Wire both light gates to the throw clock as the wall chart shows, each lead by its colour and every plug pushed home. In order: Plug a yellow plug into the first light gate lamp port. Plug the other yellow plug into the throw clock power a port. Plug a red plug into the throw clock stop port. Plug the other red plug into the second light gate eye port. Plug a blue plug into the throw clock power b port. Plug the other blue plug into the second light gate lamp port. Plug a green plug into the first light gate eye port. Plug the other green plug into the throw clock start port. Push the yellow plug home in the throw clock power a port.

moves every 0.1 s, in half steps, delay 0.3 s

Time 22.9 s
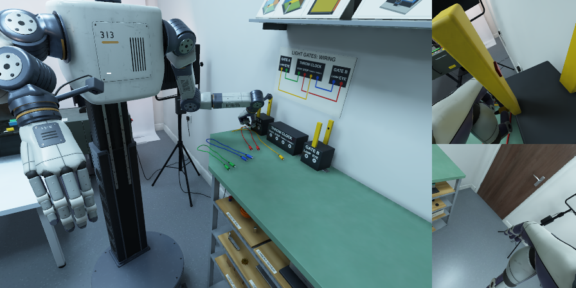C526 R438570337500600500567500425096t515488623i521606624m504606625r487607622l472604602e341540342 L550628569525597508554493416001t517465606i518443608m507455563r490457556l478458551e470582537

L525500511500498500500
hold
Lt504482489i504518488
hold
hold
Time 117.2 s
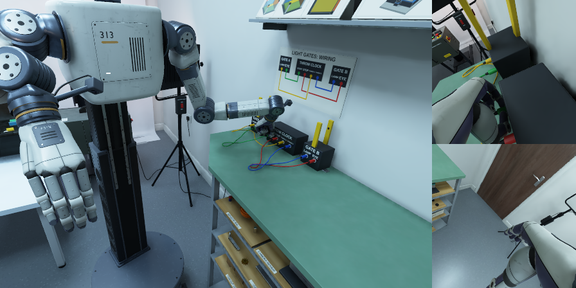C526 R438570337500600500567500425096t515488623i521606624m504606625r487607622l472604602e341540342 L570628537529596501552485416000t516464606i519443608m506455563r490457556l478458551e487589517

Li500498500
L500498500t500499499
L494482497i500498500m500500501r500500501l500500501
L487464492500502500500t501505500i499493499m500501505r500502503l500501504e493498511
L473452487500508500500t500515502i498484499m500502507r500503504l500501503e478498518
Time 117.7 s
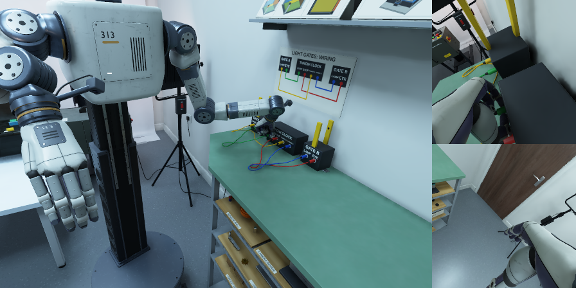C526 R439570337500600500567500425096t515488623i521606624m504606625r487607622l472604602e341540342 L570628537528596501552485416006t515468606i518440608m506455563r490457556l478458551e487589517

L460448481500518500500t500513502m500502508r500502507l501502505e463500524
L441442471500530500500t500510501m500500505l500500503e440502529
L428434463500540500500m500500504r500500504l500500503e424510511
L417428456500546500500t500502499r500500502l501500502e416528460
L415428456500548500500r500500502l501500501e419538418
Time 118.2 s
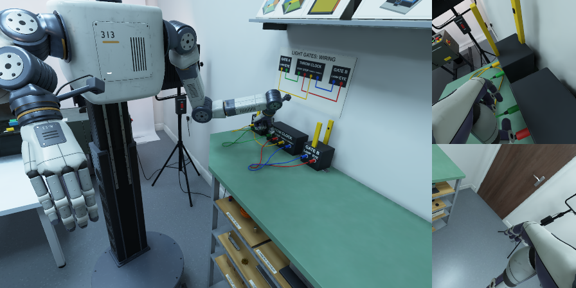C526 R439570337500600500567500425096t515488623i521606624m504606625r487607622l472604602e341540342 L564618534528596498546485412025t515480607i516424608m506457571r490460562l478460556e480589522

L417432456500546502500t501500499l501500501e428534407
L426438461500542502500l500501501e443522419
L443452471500532500500e459514437
L460468479500522500500e473508453
L479484489500512500500e489504475
